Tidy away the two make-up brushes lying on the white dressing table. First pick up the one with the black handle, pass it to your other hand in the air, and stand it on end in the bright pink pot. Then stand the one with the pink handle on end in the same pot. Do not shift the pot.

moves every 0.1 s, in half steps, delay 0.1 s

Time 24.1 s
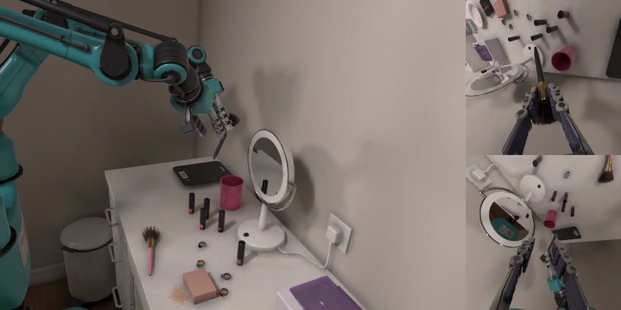C525 R490579459530574560406512533038e368506407 L501601528548580464465555576020e375526509

L530506480532524476500
R498496496498500500500 L528508480532524474500
L526512482534524474500
L524514482534524474500
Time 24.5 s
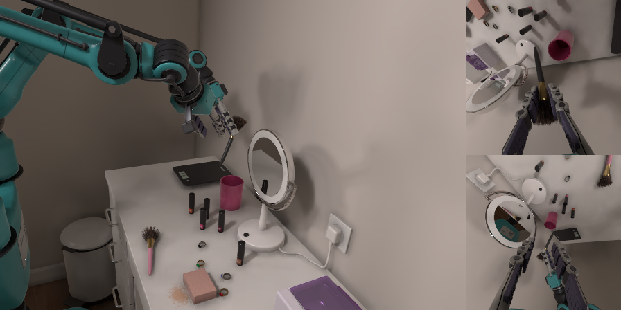C525 R491578457530575559406512533038e368506406 L507602524555579472483544588020e375525506

L522516482532524474500
L522516484532524474500
L518518486532524474500
L516520488532524476500
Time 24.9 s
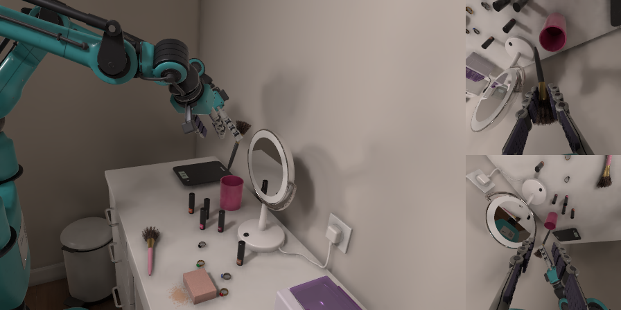C525 R491578456530575559406512533038e368506406 L511606522562575478501528596020e375525504

L512524490532524476500
L508524494532524476500
L506522496528522478500
L502518498522516482500
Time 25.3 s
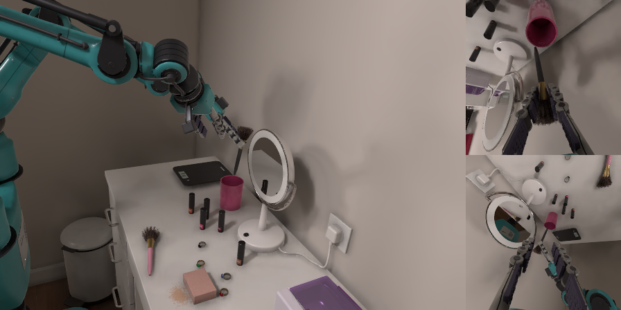C525 R491578457530575559406512533038e368506406 L513610520570569482517509598020e376525503

L500512498514510490500
L498504500508506494500
hold
hold
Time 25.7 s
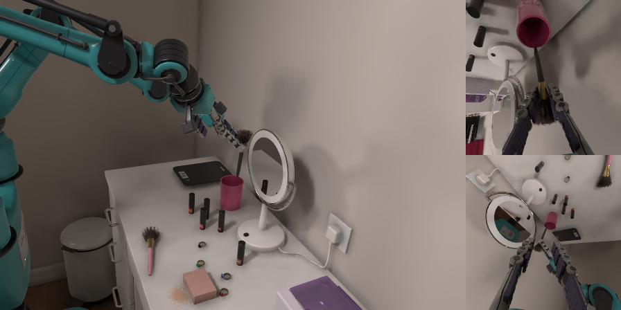C525 R491578457530575559406512533038e368506406 L514612520573566483523500597020e377525503

hold
hold
hold
hold
R496496502 L498498502
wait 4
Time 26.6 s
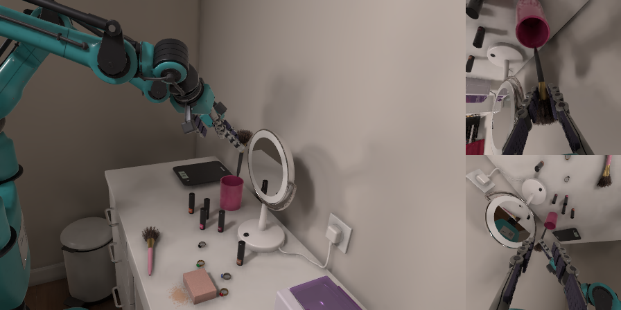C525 R490578457530575559406512533038e368506406 L514612520573566483523500597020e377526503

L498512500
L498530500
L498554500
R498498502 L496572502
L496582502
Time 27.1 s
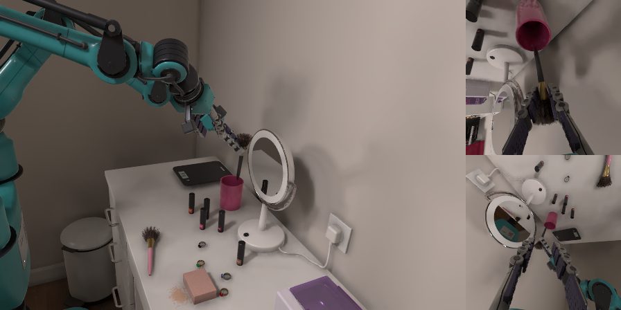C525 R490578457530575559406512533038e368506406 L514617520573566483523500597020e379527503

L496584500
L498578500
L498572500
L498560500
